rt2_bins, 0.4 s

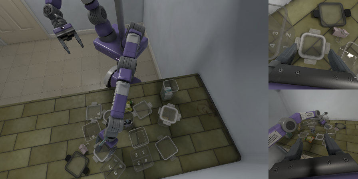R 405 46 335, 32 88 -35, 94 -34 0, 65. L 708 424 37, 55 -8 -83, -14 -99 0, 94. Camera 632 594 802, -38 -28 -88, -57 82 -2

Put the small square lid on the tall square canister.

0 128 128 128 128 128 128 78 129 129 117 127 124 128 0
